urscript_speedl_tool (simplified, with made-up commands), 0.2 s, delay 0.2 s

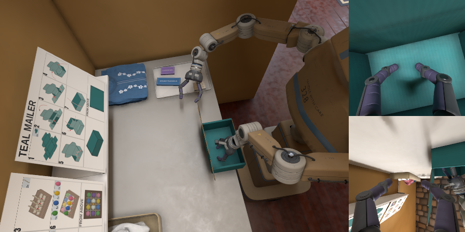R -10 991 611, -28 51 -82, 95 0 -33, 65, tips 0 -41 146, 0 41 146. L 135 1123 353, -39 92 1, 3 0 100, 37, tips 0 27 146, 0 -27 147. Base. Camera 1942, -8 89 46, 100 9 0

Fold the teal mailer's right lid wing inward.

right: speedl(in_tool([-0.071, 0.065, 0.116, 0.00, 0.00, 0.00]), a=5)
right: rq_move(122)
right: set_thumb([0.000, 0.000, 0.000])
right: set_index([0.000, 0.000, 0.000])
left: speedl(in_tool([-0.002, 0.000, -0.002, 0.00, 0.00, 0.00]), a=5)
left: rq_move(182)
left: set_thumb([0.000, 0.007, 0.004])
left: set_index([0.000, 0.000, 0.000])
set_base([0.000, 0.000, 0.00])
